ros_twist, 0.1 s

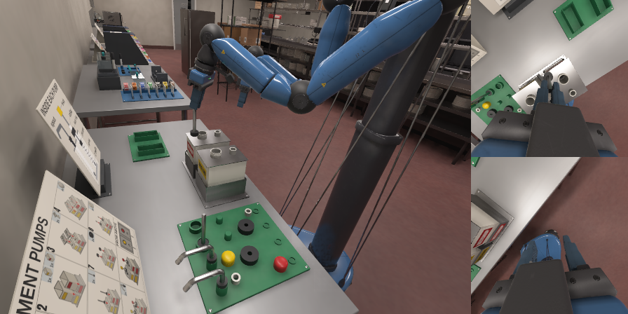R 373 -340 224, 15 -6 -99, -35 -94 1, 54. L 595 -50 306, 22 -11 -97, -45 -89 0, 11. Base. Camera 591 757 589, -17 -84 -52, -99 14 9

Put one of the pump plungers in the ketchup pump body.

right_twist: {linear: {x: 0.000, y: 0.000, z: 0.000}, angular: {x: 0.00, y: 0.00, z: 0.00}}
right_gripper: {position: 0.054}
left_twist: {linear: {x: -0.082, y: -0.145, z: 0.012}, angular: {x: -0.01, y: 0.03, z: -0.25}}
left_gripper: {position: 0.000}
cmd_vel: {linear: {x: 0.000, y: 0.000}, angular: {z: 0.00}}
